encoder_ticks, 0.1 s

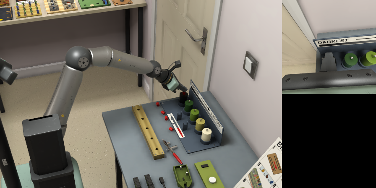R joints 51 29 -26 95 -8 14 28, 216 -662 100, 1 -73 -68, -100 0 -1, 0. Torso joints 336. Base. Camera -1084 -27 1241, 74 -24 -63, -30 -95 1
2631,2377,1748,3132,1957,2202,2362,0,336,0,0,2048

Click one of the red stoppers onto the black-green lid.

2648,2397,1768,3126,1964,2217,2353,0,335,0,0,2048
